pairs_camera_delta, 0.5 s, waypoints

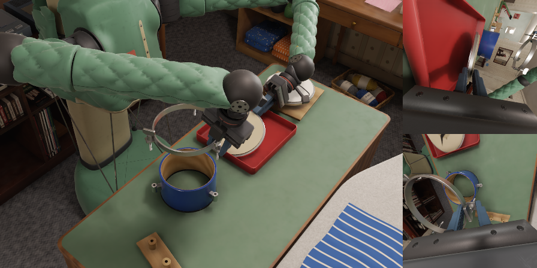R 39 28 1111, -21 55 81, 74 63 -24, 28. L 179 -70 1465, -69 70 -18, -26 -47 -84, 13. Base. Camera 1926, 1 -70 -71

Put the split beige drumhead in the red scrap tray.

R: position x=+0 y=-1 z=-1 rotation rx=+0.4 ry=-0.3 rz=+0.3 grip=-27 | L: position x=-2 y=+11 z=+10 rotation rx=+4.4 ry=+4.1 rz=-3.3 grip=+15 | base forward=+0 left=+0 turn_left=+0.0
